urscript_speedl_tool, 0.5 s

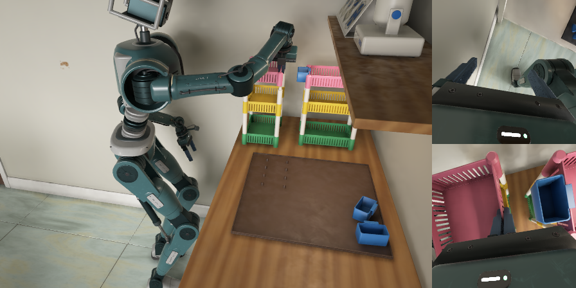R 268 440 1391, 10 87 48, 97 1 -23, 3. L -153 994 1635, 36 93 -9, -11 -5 -99, 110. Base. Camera 1554, -1 50 87, 100 2 0

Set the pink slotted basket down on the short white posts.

speedl(in_tool([-0.001, 0.010, 0.043, 0.00, 0.02, 0.00]), a=5) # right
rq_move(255) # right
speedl(in_tool([0.000, 0.000, 0.000, 0.00, 0.00, 0.00]), a=5) # left
rq_move(0) # left
set_base([0.000, 0.000, 0.000])
